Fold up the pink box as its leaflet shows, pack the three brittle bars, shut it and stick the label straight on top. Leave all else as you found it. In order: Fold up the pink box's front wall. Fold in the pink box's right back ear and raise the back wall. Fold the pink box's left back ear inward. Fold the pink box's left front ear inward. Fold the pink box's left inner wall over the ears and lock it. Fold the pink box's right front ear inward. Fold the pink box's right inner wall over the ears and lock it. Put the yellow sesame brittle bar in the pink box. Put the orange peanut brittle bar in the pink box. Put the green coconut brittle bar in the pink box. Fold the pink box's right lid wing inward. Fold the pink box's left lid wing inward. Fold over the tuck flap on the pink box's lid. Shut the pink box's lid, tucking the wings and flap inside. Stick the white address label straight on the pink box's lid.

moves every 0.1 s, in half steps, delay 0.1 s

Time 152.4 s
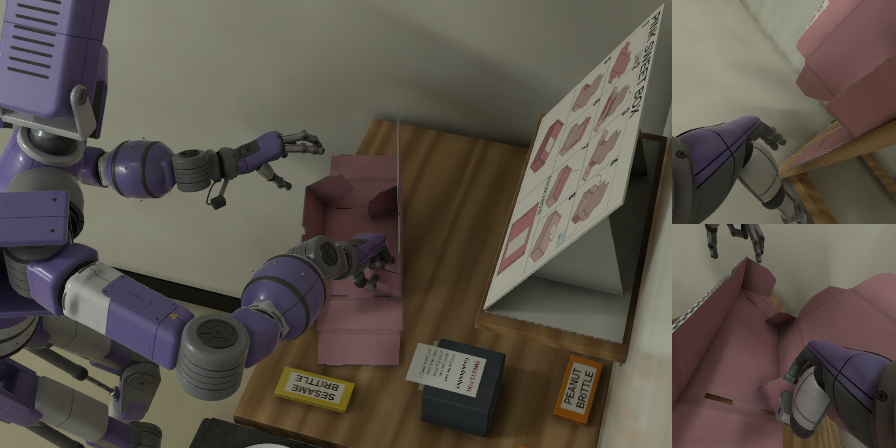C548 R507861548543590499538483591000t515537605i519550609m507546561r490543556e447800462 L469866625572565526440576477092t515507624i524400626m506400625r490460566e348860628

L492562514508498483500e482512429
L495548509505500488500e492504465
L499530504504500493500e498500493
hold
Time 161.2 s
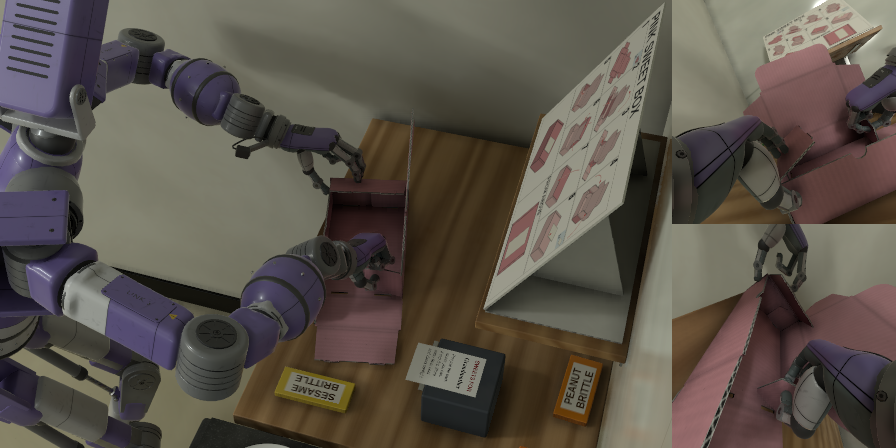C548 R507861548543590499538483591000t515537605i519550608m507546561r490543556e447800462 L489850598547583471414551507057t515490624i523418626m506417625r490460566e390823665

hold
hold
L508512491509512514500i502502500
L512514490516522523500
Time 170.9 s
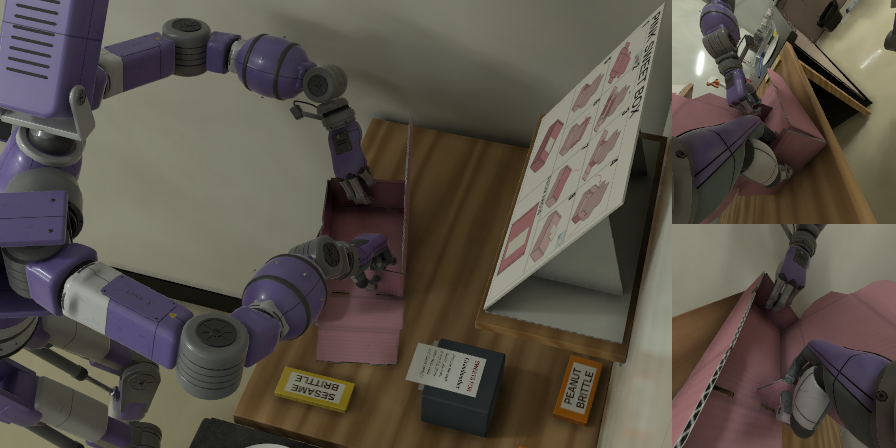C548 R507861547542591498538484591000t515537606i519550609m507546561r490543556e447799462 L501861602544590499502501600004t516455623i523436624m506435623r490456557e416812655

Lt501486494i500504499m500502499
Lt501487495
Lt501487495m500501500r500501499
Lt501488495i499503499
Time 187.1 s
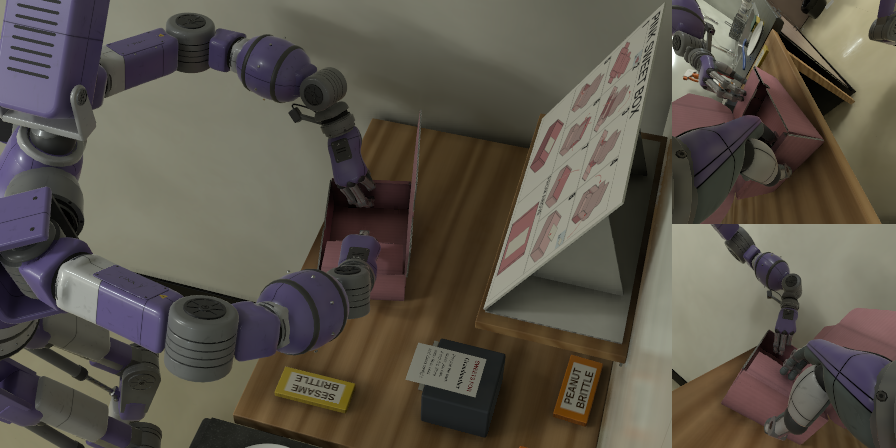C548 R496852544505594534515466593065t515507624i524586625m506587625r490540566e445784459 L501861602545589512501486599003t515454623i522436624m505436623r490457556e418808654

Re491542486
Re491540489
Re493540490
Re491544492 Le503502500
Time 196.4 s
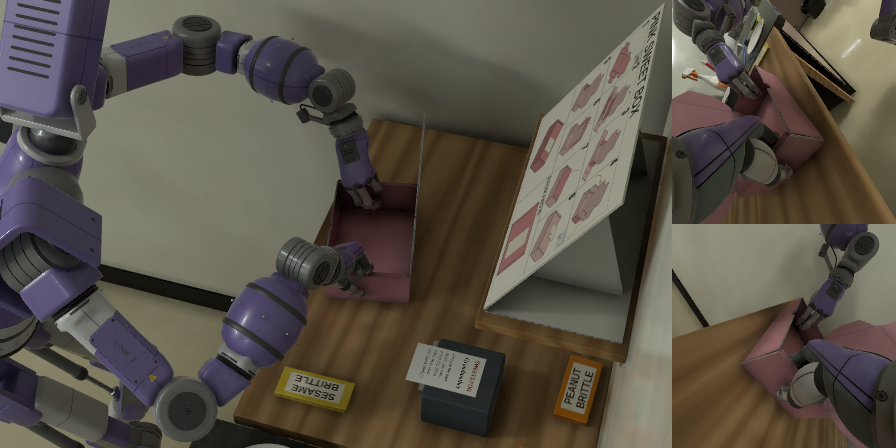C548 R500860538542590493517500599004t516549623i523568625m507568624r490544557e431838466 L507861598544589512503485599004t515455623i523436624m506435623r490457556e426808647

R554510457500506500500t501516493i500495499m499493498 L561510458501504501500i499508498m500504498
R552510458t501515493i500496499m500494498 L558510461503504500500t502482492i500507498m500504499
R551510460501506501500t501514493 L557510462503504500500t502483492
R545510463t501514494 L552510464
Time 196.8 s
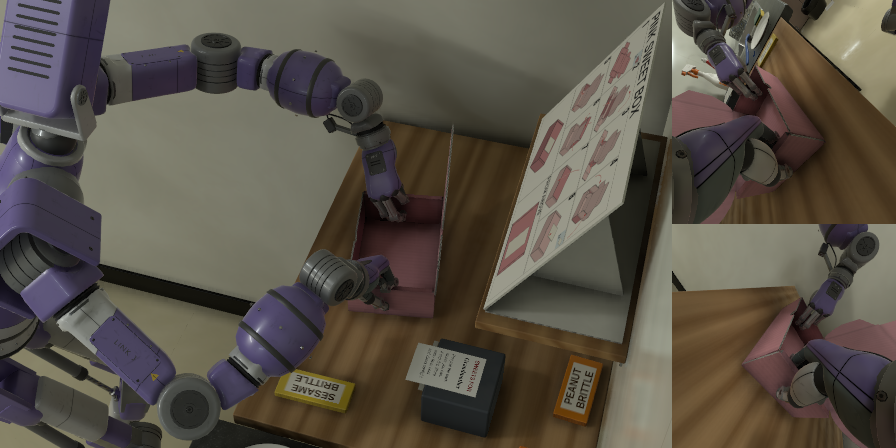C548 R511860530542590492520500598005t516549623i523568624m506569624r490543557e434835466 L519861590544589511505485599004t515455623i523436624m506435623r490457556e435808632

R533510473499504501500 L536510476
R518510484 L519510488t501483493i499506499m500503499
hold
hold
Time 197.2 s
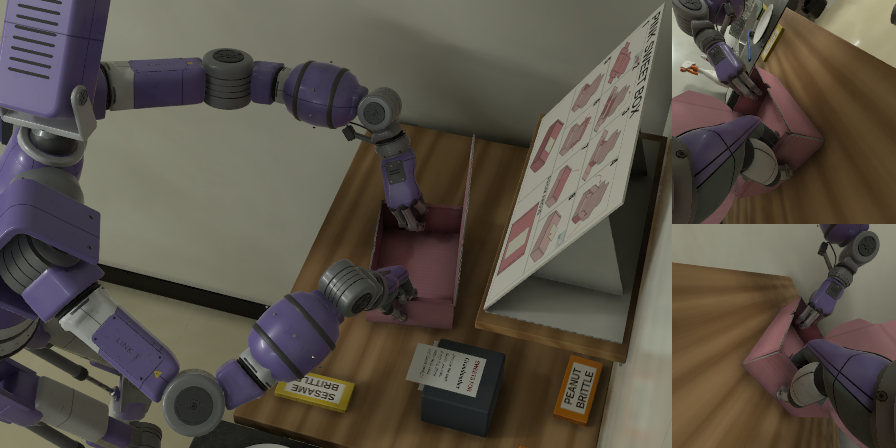C548 R516860526542590491522500598005t516549623i523568624m507569624r490543557e435834466 L525861586544589511506485599005t515455623i523436624m506435623r490457556e439807624

Rt500513494r500500499
hold
R503502500500500500500
L503510500500502500500
hold
L500510500501500501500
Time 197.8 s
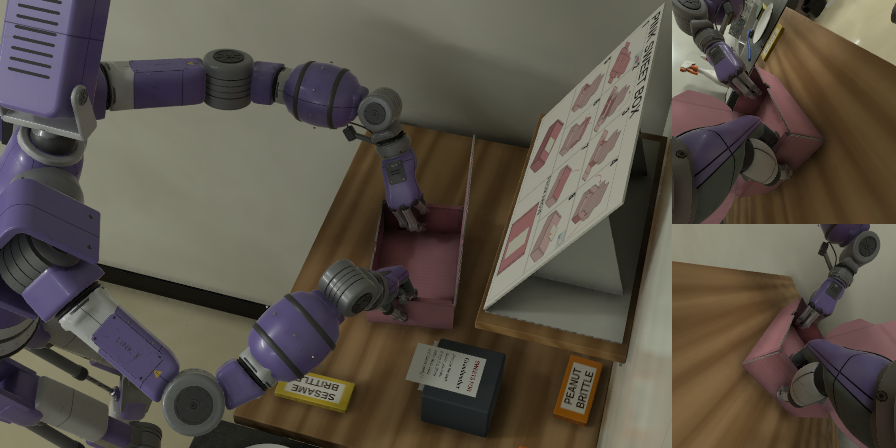C548 R516860526542590491521500598005t516548623i523568624m507569624r490543556e435834466 L525861585545589511506485599005t515455624i523435625m506435623r490457556e439807624

hold
Rt500508497i500497500m500496499
Rt500502499i500499500m500499500
Rt500499500i500501500m500501500
Rt500499500i500502500m500502500
Rt500499500i500502500m500502500
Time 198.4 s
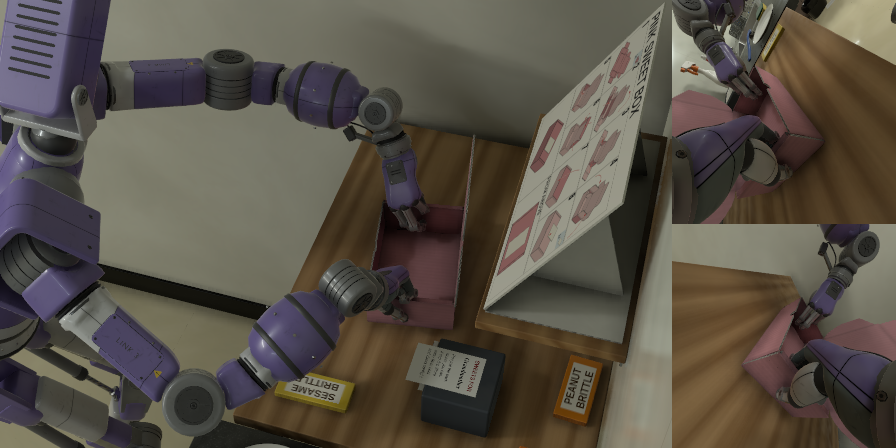C548 R516860526542590491522500598007t516547623i523569625m507570625r490543556e435834466 L525861585544589511506485599005t515455624i523435625m506435623r490457556e439807624

Rt500498500i500503500m500502500
Rt500489500i500507500m500507500r500499502
Rt499474500i500513500m500512500r500496505 Lt503484493m500503500
Rt499470501i500518501m500516501r500499507
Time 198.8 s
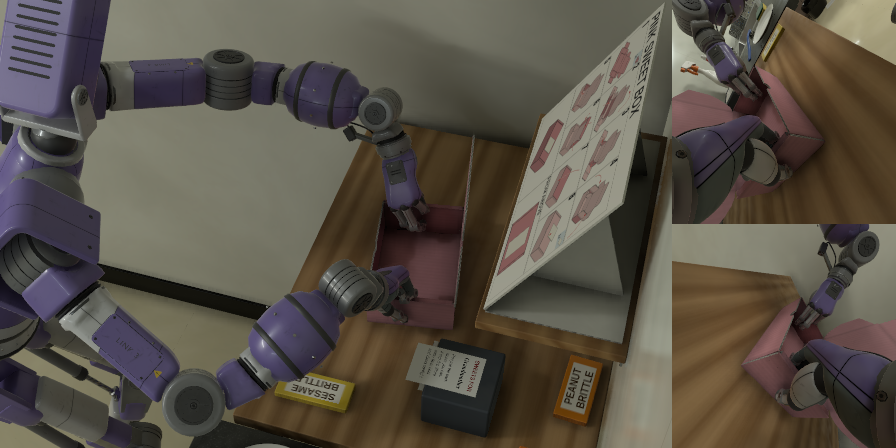C548 R516860526542590491522500598020t516540624i523575625m507575625r490543557e435834466 L525861585544589511506485599005t515455624i523435625m506435623r490457556e439807624

Rt499472501i500519501m499518501r500499506
Rt500480500i500514500m499516500r500499506
Rt500488500i500508500m500508500r500500507
Ri500502500m500501500r500500507
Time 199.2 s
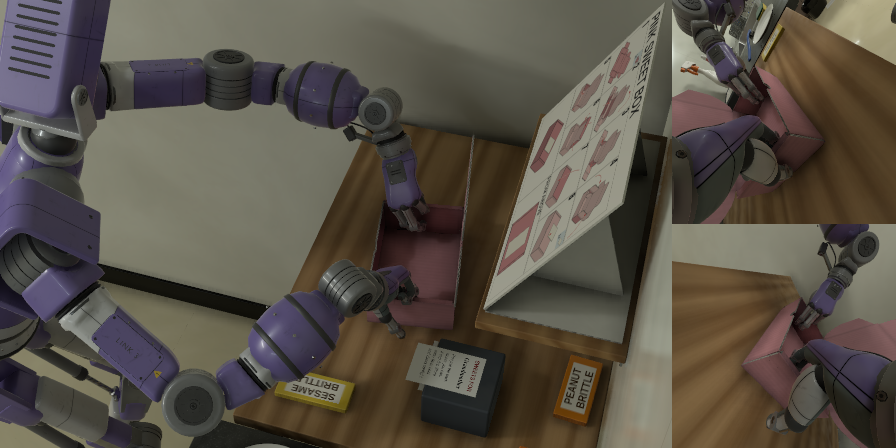C548 R516860526542590491522500598074t515507624i524596625m506596626r490540565e435834466 L525861585544589511506485599005t515455624i523435625m506435624r490457556e439807624

Ri500499500m500497500r500501506
Ri500496500m500496500
Ri500496500m500496500r500500503
Ri500496500m500496500
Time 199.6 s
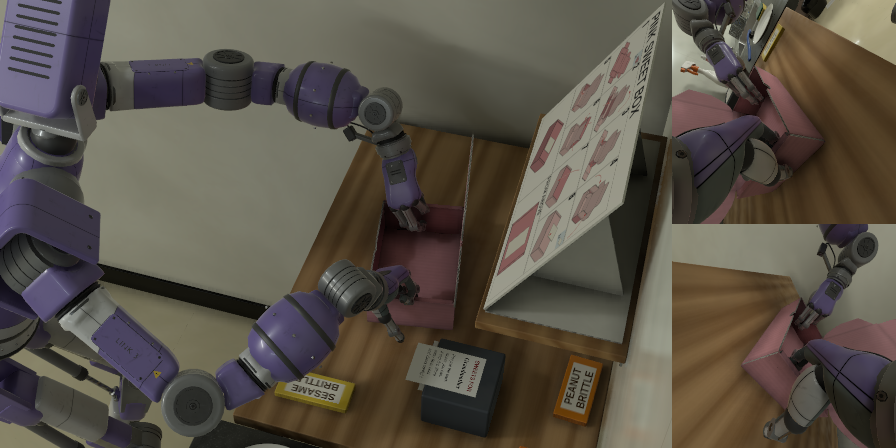C548 R516859525542590491522500598076t515504625i524595626m506594626r490540570e435834466 L525861585544589511506485599005t515455624i523435625m506435624r490457556e439807624

Ri500496500
hold
Rr500500501
Rr500501500
Rr500501499
Rr500501499
Rr499501498
R500494500r499501498
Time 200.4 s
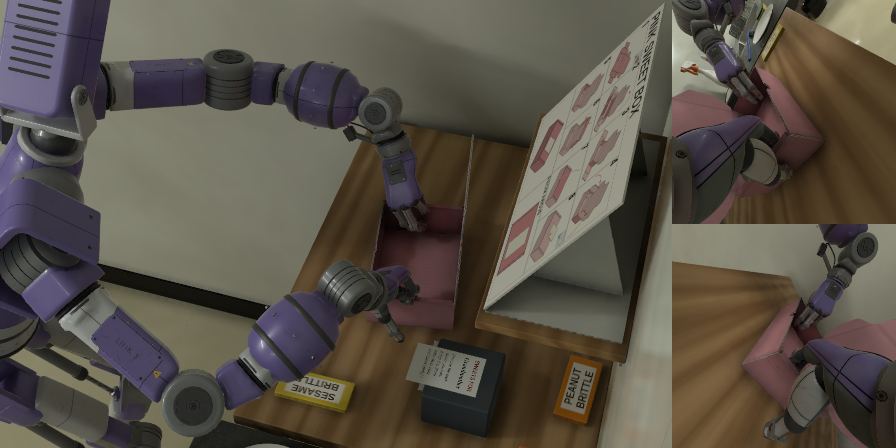C548 R516860526542590491522499598072t515504625i524591626m506591626r490540569e435834466 L525861585544589511506485599005t515455624i523435625m506435624r490457556e439807624

R494462500r499501497
R486428498499500501500r500500498
R477412490r501499499
R468420479
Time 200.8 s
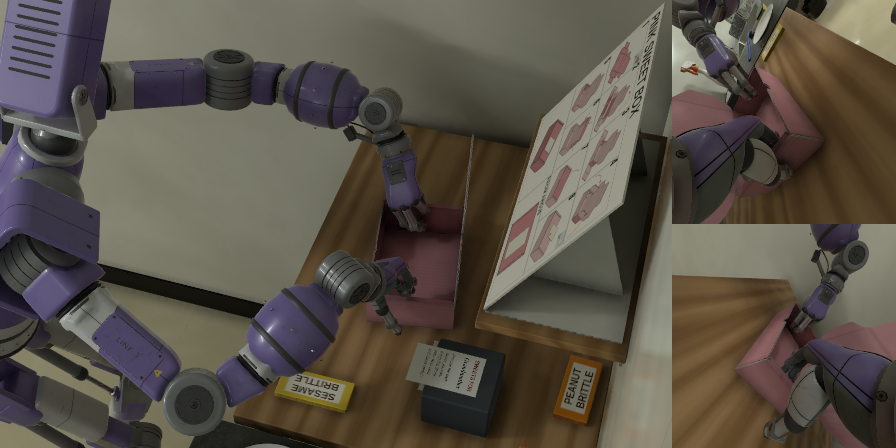C548 R514850525542590490522500598072t515504625i524591626m506591626r489541566e436830464 L525861585544589511506485599005t515455624i523435625m506435624r490457556e439807624

R455432461
R445446444
R441456434
R442462433
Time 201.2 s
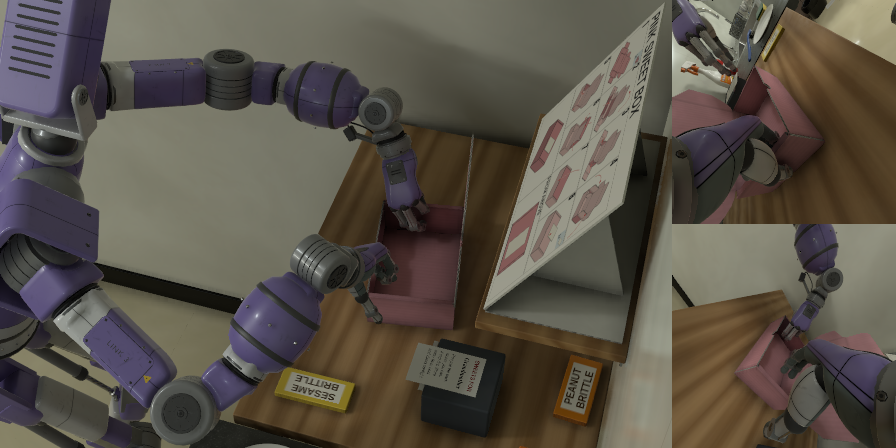C548 R504836516542590490522500598072t515504625i524591626m506591626r490540566e431825453 L525861585544589511506485599005t515455624i523435625m506435624r490457556e439807624

R442464433
R450468440
R472482466
hold
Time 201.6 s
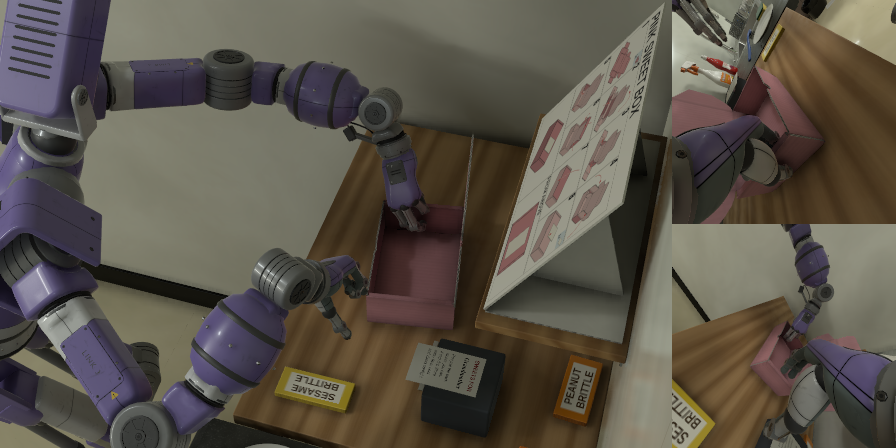C548 R492828503542590490522500598072t515504625i524591626m506591626r490540566e421820442 L525861585544589511506485599005t515455624i523435625m506435624r490457556e439807624

hold
hold
hold
R501500499
R500502497
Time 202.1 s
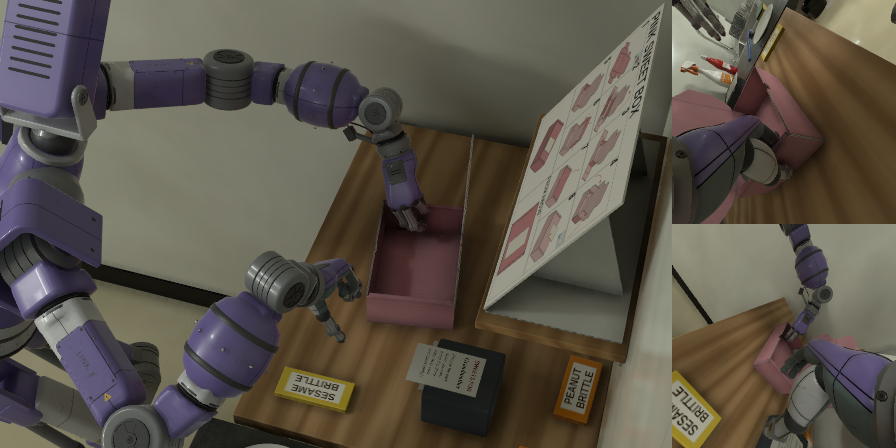C548 R492828503541591490522500598072t515504625i524591626m506591626r490540566e422820442 L525861585544589511506485599005t515455624i523435625m506435624r490457556e439807624

hold
R501502499
hold
hold
hold
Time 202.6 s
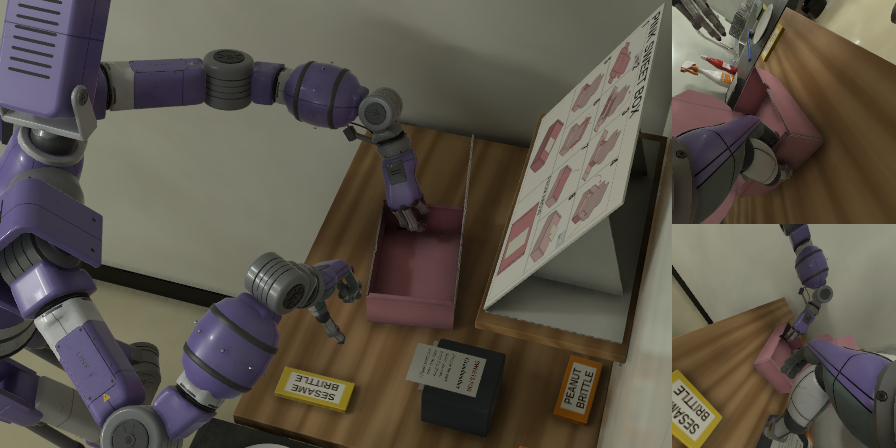C548 R492828502541591490522500598072t515504625i524591626m506591626r490540566e421820442 L525861585544589511506485599005t515455624i523435625m506435624r490457556e439807624

R500500503
R497500506503494500500
R495502512504488498500
R494502516506484497500e494498495
R488500522508478494500e491500495
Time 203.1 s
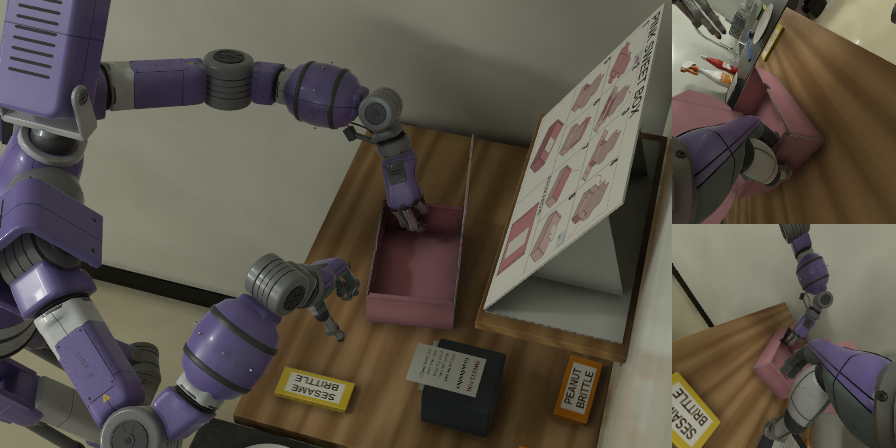C548 R491828504542590495516498599072t515504625i524591626m506591626r490540566e421820442 L525861585544589511506485599005t515455624i523435625m506435624r490457556e439807624

R484498526510474493500e491502495
R483498530512470490500e490504496
R482496535514468488500e490504496
R479490538519464485500e487506496
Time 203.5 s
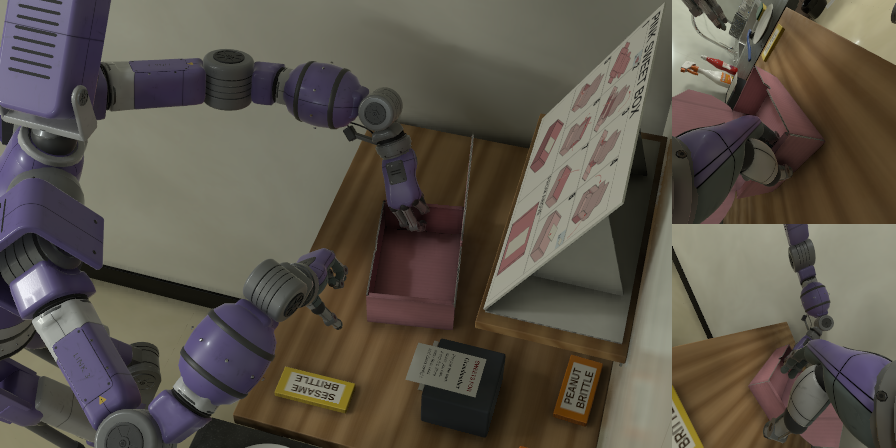C548 R487827512549587513493489599072t515504625i524590626m506591626r490540566e419821441 L525861585544589511506485599005t515455624i523435625m506435624r490457556e439807624

R476486541522462482500e487508496
R475480542526464478500e486508495
R476472541530466476500e484508494
R477464536534470475500e483508495
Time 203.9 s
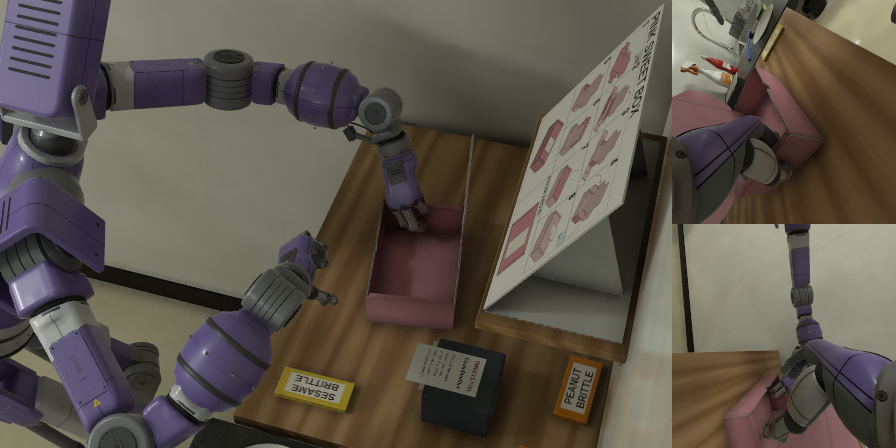C548 R483824520554576537469477592072t515504625i524590626m506591626r490540566e416822440 L525861585544589511506485599005t515455624i523435625m506435624r490457556e439807624

R481458532537474472500e481506494
R485452527540480469500e481506494
R491446522543488466500e479508494
R499440513545496469500e479506494
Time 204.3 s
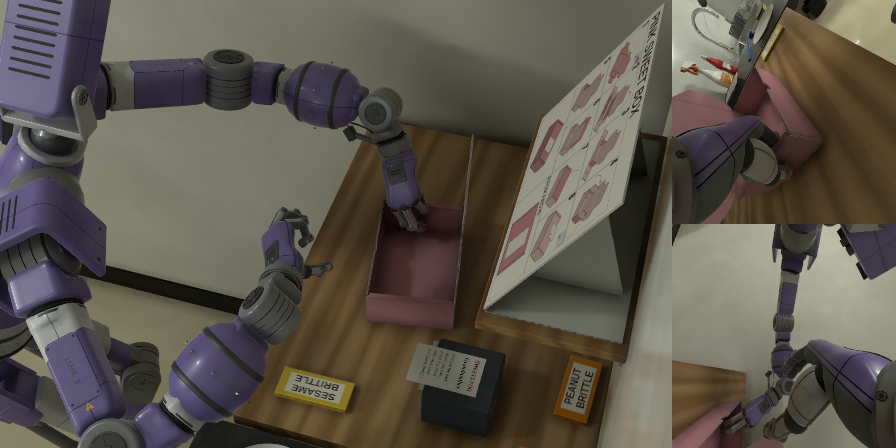C548 R479811528560546566446462575072t515504625i524590626m506591626r490540566e411823438 L525861585544589511506485599005t515455624i523435625m506435624r490457556e439807624

R507428507549504474500e483500492
R516418501549512488500e490492490
R521418495548518501500e495486490
R531426488544520511500e498482490
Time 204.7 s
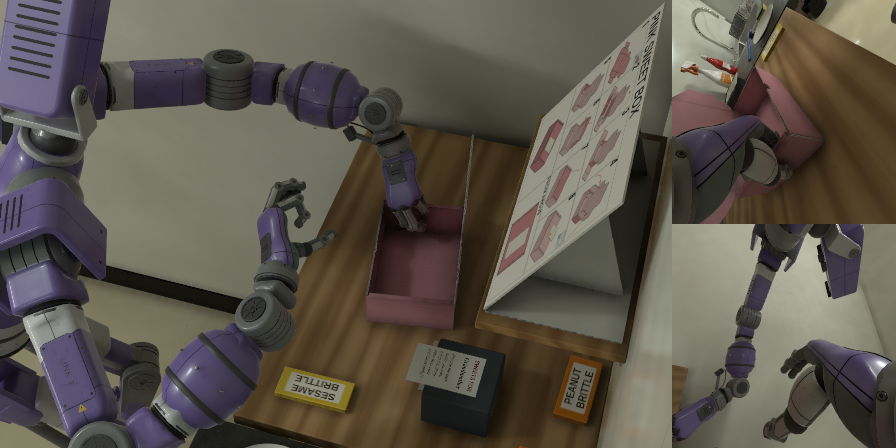C548 R481796529567517572445446564072t515504625i524590626m506591626r490540566e409823437 L525861585544589511506485599005t515455624i523435625m506435624r490457556e439807624

R540442480540524518500e498480490 Lt504485494i499507498m499504499
R549458474534528526500e497482492
R557474468527532533500e498484493
R565486459521536539500e501480493
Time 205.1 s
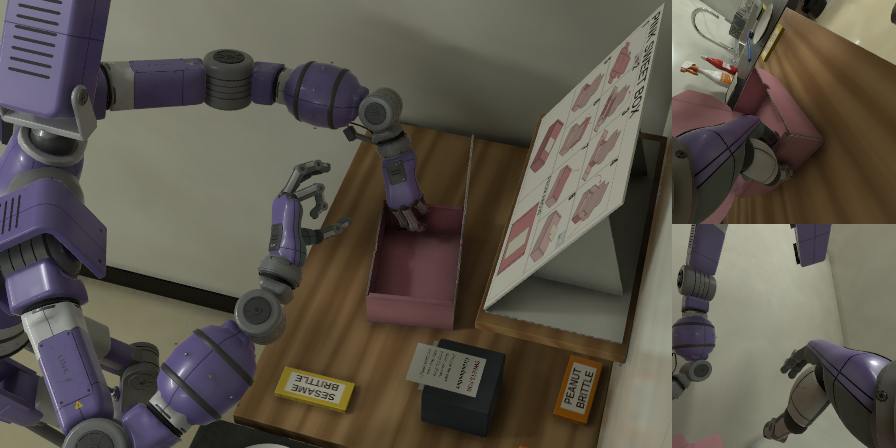C548 R491784523579512560471421554072t515504625i524590626m506591626r490540566e409817434 L525861585544589511506485599005t516455624i523436624m505435624r490457556e439807624

R568506456516536545500e503478491
R561526458509532549500
R551542460502528554500e503478494
R542548460498526558500e505474494
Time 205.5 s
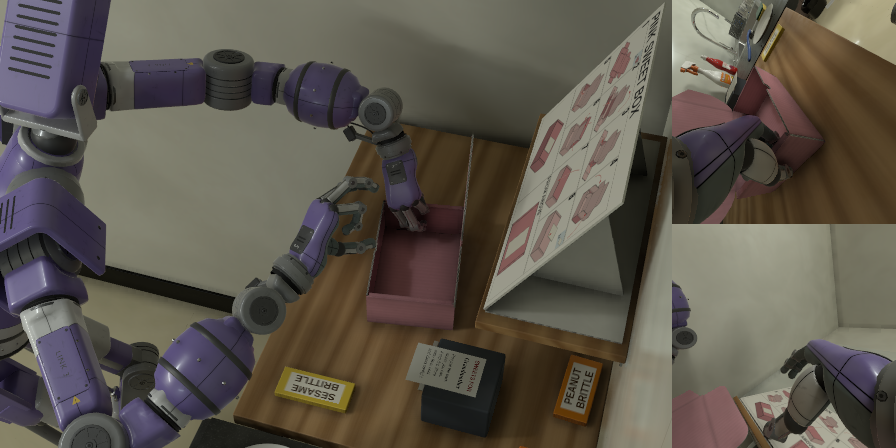C548 R504789513583537542512415551072t515504625i524590626m506591626r490540566e409812432 L525861585544589511506485599005t516455624i523436624m505435624r490457556e439807624

R528554461495522561500e507474495
R511556464492514561500e503476494
R492558471490508561500e504474496
R474552478489502558500e501474496
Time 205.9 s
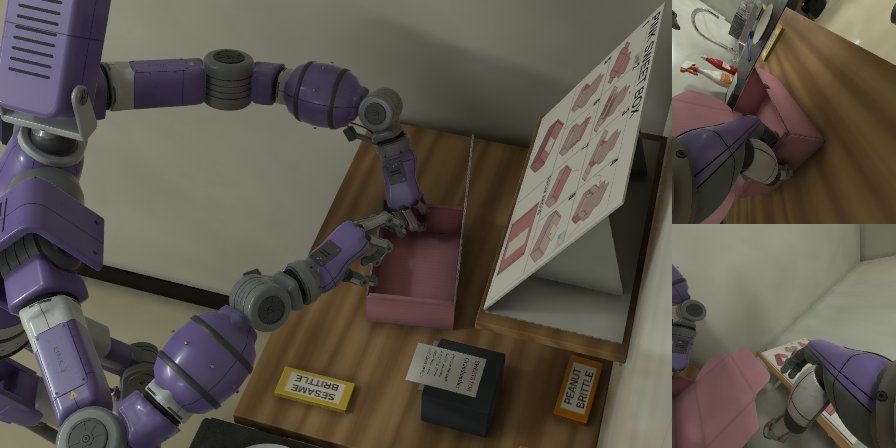C548 R506802506563572531553432551072t515504625i524590626m506591626r490540566e410806431 L525861585544589511506485599005t516455624i523436624m505435624r490457556e439807624

R458548486488496557500e501476496
R447540489488490554500e501476496
R439540490488482551500e498482496
R439542487482476543500
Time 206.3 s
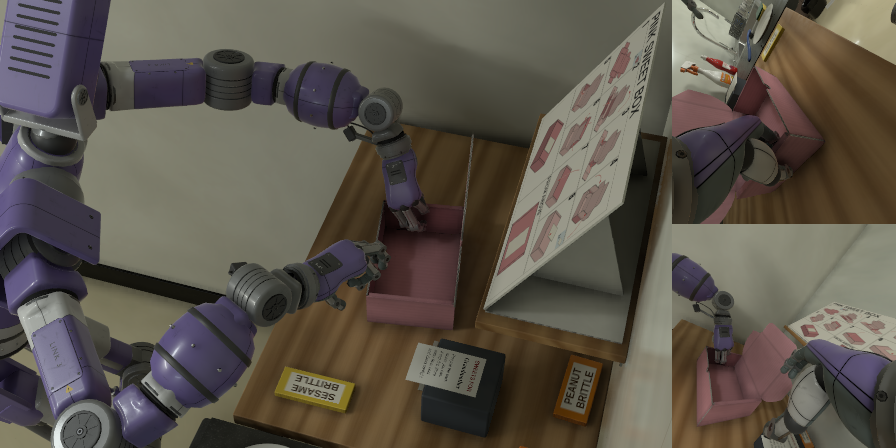C548 R496811503533591526569458559072t515504625i524590626m506591626r490540566e410803431 L525861585544589511506485599005t516455624i523436624m505435624r490457556e439807624

R450548484474468531500
R460554482471464520500e516516509 Lt503484493
R471552481474464514500e513526509
R477546481478466509500e515524511
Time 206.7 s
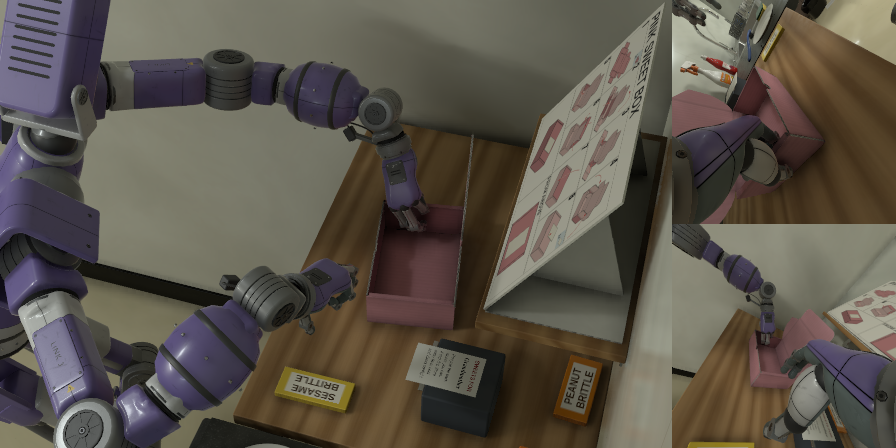C548 R484823499508599512557486581072t515504625i524590626m506591626r490540566e412804431 L525861585544589511506485599005t515455624i523436624m505435624r490457556e439807624

R480538484482468508500e513518509
R481532488486472506500e509520508
R484524491490476505500
R487520491493480505500
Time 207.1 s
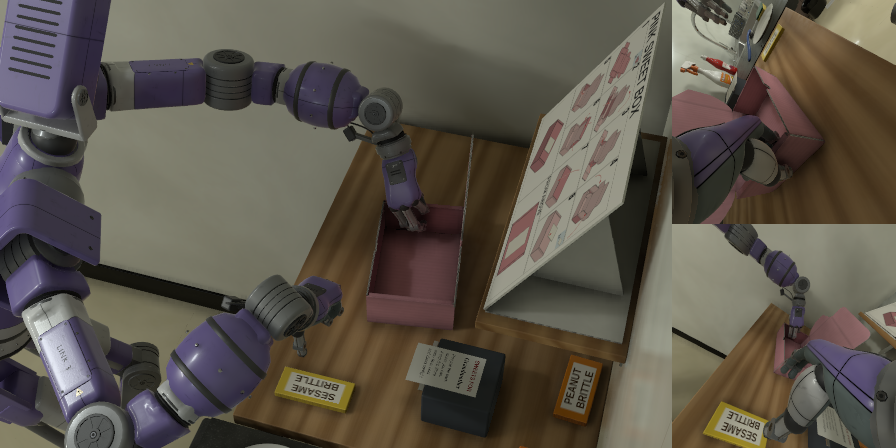C548 R479830495502600503539497592072t515504625i524590626m506591626r490540566e414807433 L525861585544589511506485599005t515455624i523436624m505435624r490457556e439807624

R491516492493486505500
R496510496497490503500
R499504499499496501500
R500502500
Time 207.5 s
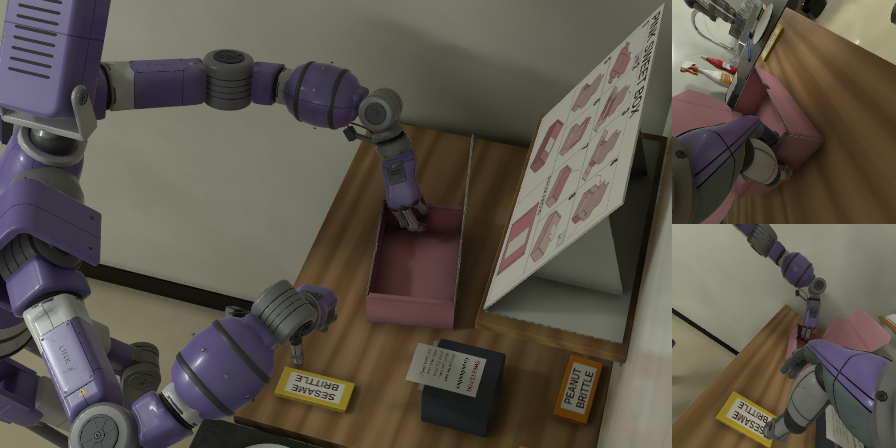C548 R477832494500600500532500595072t515504625i524590626m506591626r490540566e414808433 L525861585544589511506485599005t515455624i523436624m505435624r490457556e439807624

hold
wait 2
L500500500500500500500
hold
hold
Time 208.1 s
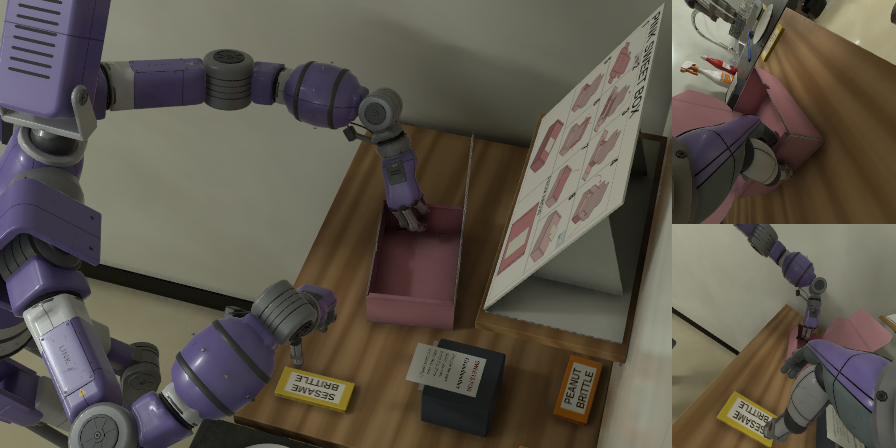C548 R478832494500600500532500595072t515504625i524590626m506591626r490540566e414808433 L525861585544589510507485599005t516455624i523435624m505435624r490457556e439807624

hold
L500500500
Lt502485493i500507498m500504498
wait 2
R493532502 Lt501489496i499505499m500503499
R487566502500498500500 Lt500497499i500502500m500501500
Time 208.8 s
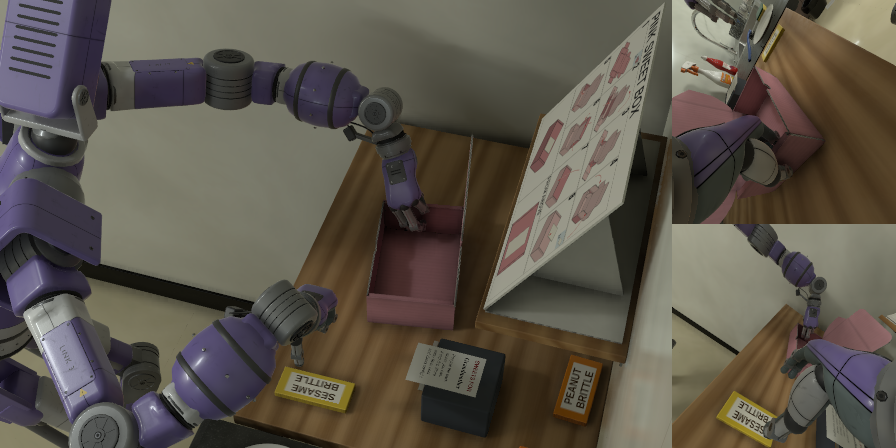C548 R478832494500600500532500595072t515504625i524590626m506591626r490540566e414808433 L525861585544589511507485599005t516455623i523435625m506435623r490457556e439807624

R492582500 Lt500501500i500499500m500499500
R501582499 Lt500501500i500499500
R507582498 Lt500501500i500498500m500498500
R508576497 L500494500t500502500i500497500m500497500
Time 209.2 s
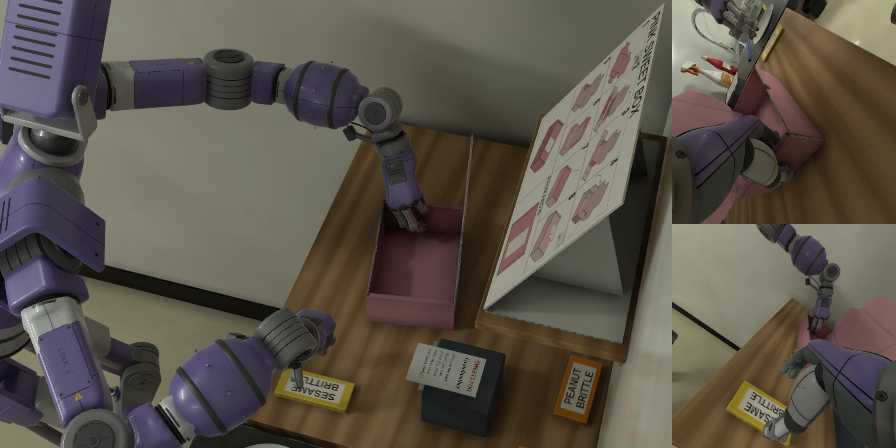C548 R477851494500600500531500595072t515504625i524590626m506591626r490540566e410812433 L525861585544589511506485599009t515458624i523433625m506433624r490457556e439807624

R506548497 L493462502t500509500i500493500m500493501r500501502
R501518499 L487428505500498500500t500521500i500487500m500487501r500502506
R500500500 L486418509496490504500t500525500i500483500m500483501r500503507
L491432513490482507500t500525501i500482501m500481501r500502506
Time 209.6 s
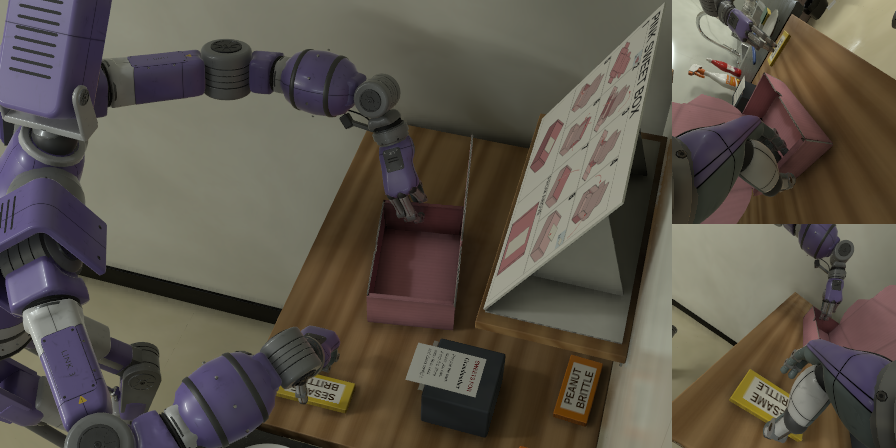C548 R477857494500600500531500595072t515504625i524590626m506591626r490540566e410814433 L523851586544589511505485599033t515471624i523423625m506423625r490458560e438804628

L496454516485474510500t500521500i500482500m500481500r500501504
L501472517483470512500t500517500i500487500m500485500r500500503
L505482518482468513500m501493500
L505484518482468513500i500499500m500499500e495490512
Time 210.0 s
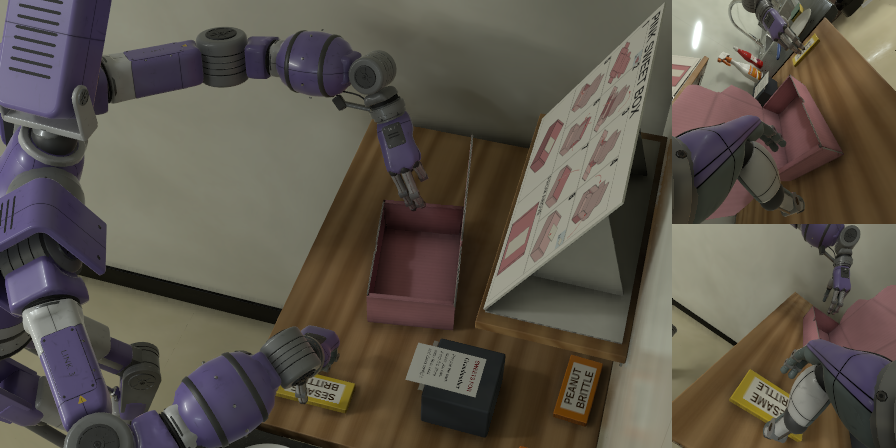C548 R477857494500600500531500595072t515504625i524590626m506591626r490540566e410814433 L523842590534594509484497599082t515498625i523401625m506400625r490460565e437800632

L505488518483468512500i500503500m500503500
L505488518482468511500i500504500m500504500
L503492517482468511500i500504500m500505500
L505492518483468512500
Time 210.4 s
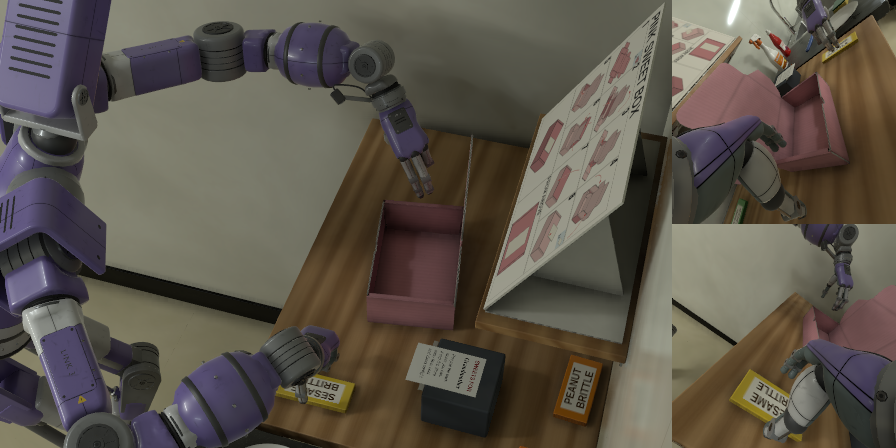C548 R477857494500600500531500595072t515504625i524590626m506591626r490540566e409814433 L523839593524597503462507592080t515500624i523406625m506404625r490460566e435800635

L506492520483468512500
L506492517483468512500
L505492518482468511500
L505492518482468511500
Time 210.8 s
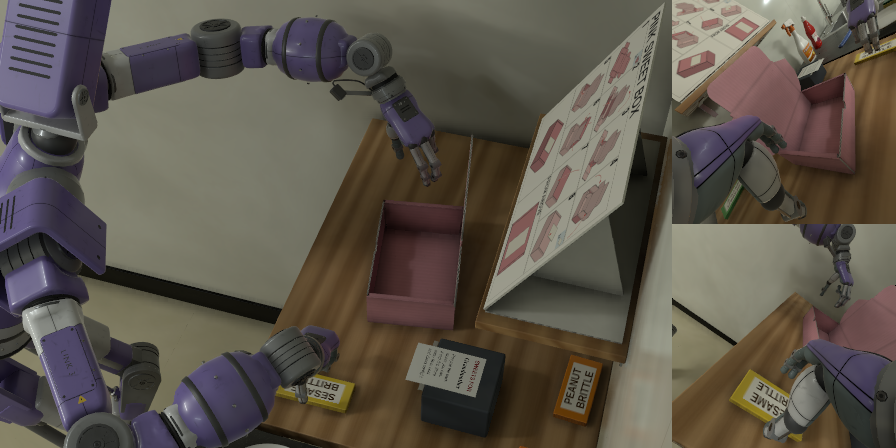C548 R477857494500600500531500595072t515504625i524590626m506591626r490540566e409814433 L524838596516599496440513579078t515500624i523407625m506406625r490460566e434800638

L506492520483470512500
L505492518483470512500
L506492520483468512500e489492515
L504494520482468511500e492492517
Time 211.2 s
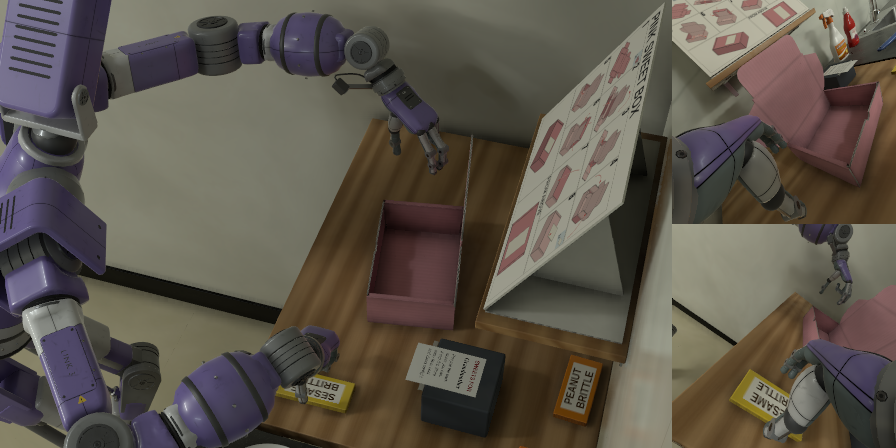C548 R478857494500600500531500595072t515504625i524590626m506591626r490540566e409814433 L525836600510599488425516564078t515500624i523407625m506406625r490460566e433800639

L505492518482468511500
L505492518483468512500
L505492518483470512500
L502494515485474510500
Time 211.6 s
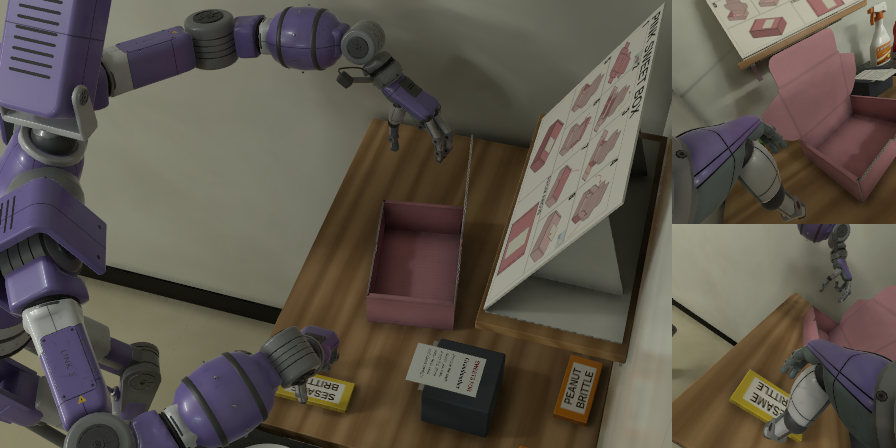C548 R477857494500600500531500595072t515504625i524590626m506591626r490540566e410814433 L526835603506597477411515543078t515500624i523407625m506406625r490460566e431798642

L500498511490482507500
L500498506494490503500
L501500501
hold
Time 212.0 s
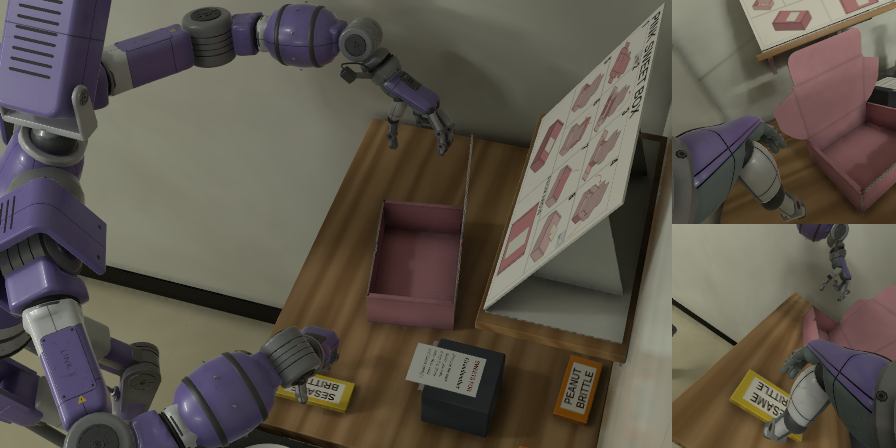C548 R477857494500600500531500595072t515504625i524590626m506591626r490540566e410814433 L526834605504596471406514531078t515500624i523407625m506406625r490460566e430798644

hold
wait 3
L499496499
R499498501
L497498500
